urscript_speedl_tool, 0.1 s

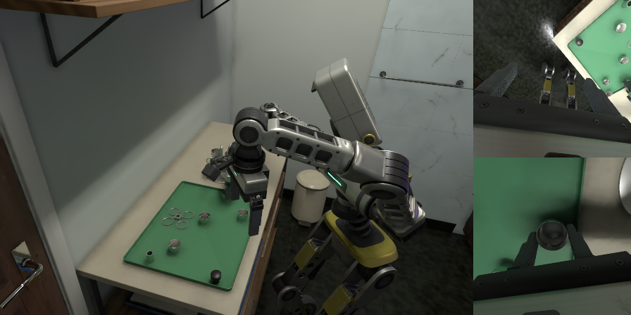R 2 828 1077, -14 99 1, 5 0 100, 48. L 38 467 540, 0 100 0, -33 0 95, 110. Base. Camera 869, 2 52 86, 100 -5 0

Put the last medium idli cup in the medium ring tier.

speedl(in_tool([0.017, -0.001, -0.117, 0.00, 0.00, 0.00]), a=5) # right
rq_move(166) # right
speedl(in_tool([0.000, 0.000, 0.000, 0.00, 0.00, 0.00]), a=5) # left
rq_move(0) # left
set_base([0.000, 0.000, 0.00])
